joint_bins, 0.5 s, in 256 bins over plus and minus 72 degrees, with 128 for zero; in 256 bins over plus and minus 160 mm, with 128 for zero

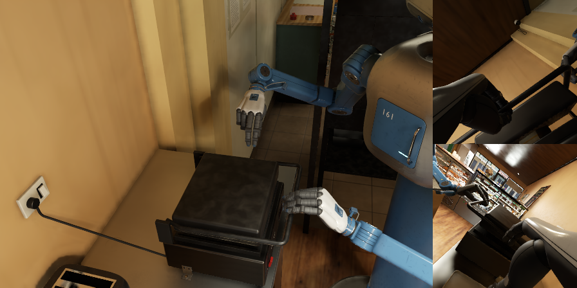R joints -32 31 55 128 99 -85 -50, 378 -494 253, 24 24 -94, 66 67 34, 112, tips 21 -1 176, 34 133 178, 9 133 178, -14 57 94, -30 55 84. L joints 12 34 -70 120 -115 -37 130, 482 -123 244, 70 -69 -18, -12 13 -98, 0, tips 22 -63 175, 30 -75 179, 6 -67 175, -18 -68 172, -39 -82 155. Torso joints 707. Camera 1107 654 1229, -35 -73 -59, -88 47 -7

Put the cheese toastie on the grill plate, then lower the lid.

128 128 128 128 128 128 128 211 128 128 128 128 128 128 128 128 128 128 128 128 128 128 128 128 128 129 130 130 130 126 0 125 153 140 131 107 137 128 124 130 128 126 128 127 123 129 128
